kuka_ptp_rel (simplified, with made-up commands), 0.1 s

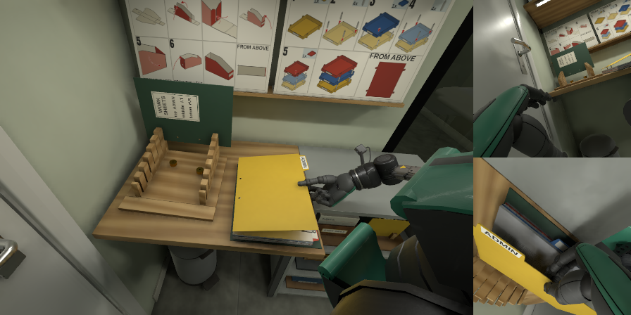R joints 100 117 -129 92 -29 55 -111, 311 -488 893, 67 75 0, 3 -2 -100, 0, tips 14 41 124, 23 53 125, 5 52 124, -10 43 56, -22 42 51. L joints -48 14 15 105 133 -62 -110, 218 199 780, 44 -68 -59, -62 25 -75, 96, tips 15 12 123, 21 -106 124, 4 -106 125, -13 -107 122, -28 -104 102. Torso joints 289. Base. Head -38 36. Camera 104 -54 1354, 59 -49 -64, -61 -79 5

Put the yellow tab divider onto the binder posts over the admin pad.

R: PTP_REL {A1 -0.04, A2 0.14, A3 -0.05, A4 -0.03, A5 0.02, A6 0.10, A7 -0.18}
R: GRIP(0.1)
